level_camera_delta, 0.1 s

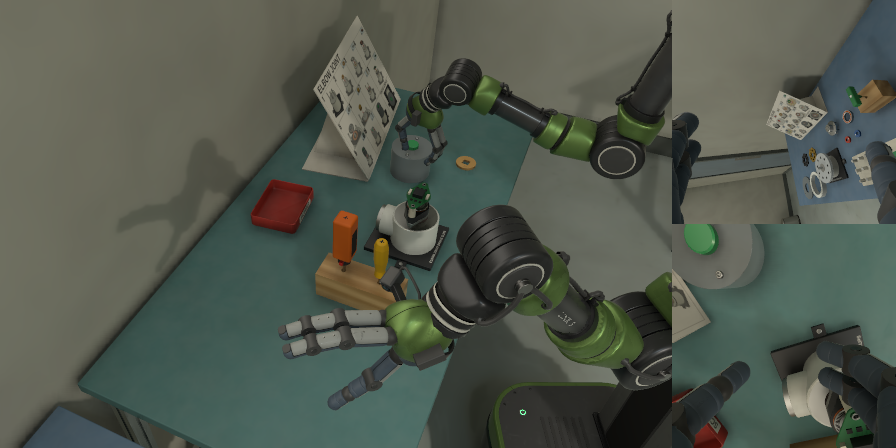R 199 888 1162, -3 100 3, 78 5 -62, 53, tips 0 -36 145, 12 34 146, -12 35 147. L -17 575 359, -92 32 -24, 31 95 8, 126, tips 0 75 145, 12 -74 147, -12 -74 147. Base. Camera 1888, 0 70 72, 100 0 0

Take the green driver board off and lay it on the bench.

R498476439501486502492t500506500i500496500m500496499 L500500500500500500500 B500500500
